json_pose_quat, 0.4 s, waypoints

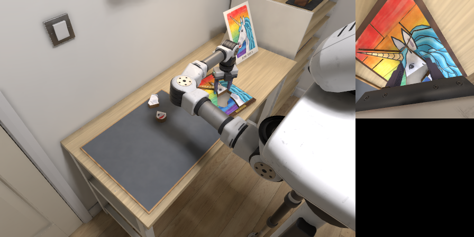R 648 -377 43, 1 0 -100, -57 -82 -1, 58. Base. Camera 188 458 842, 45 -49 -74, -74 -67 0
{"arm": {"position": [0.648, -0.377, 0.043], "rotation": [0.002, -0.954, 0.300, -0.003], "gripper": 0.058}, "base": [0.000, 0.000, 0.000]}

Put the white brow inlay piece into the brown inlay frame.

{"arm": {"position": [0.648, -0.378, 0.040], "rotation": [0.002, -0.954, 0.300, -0.004], "gripper": 0.072}}
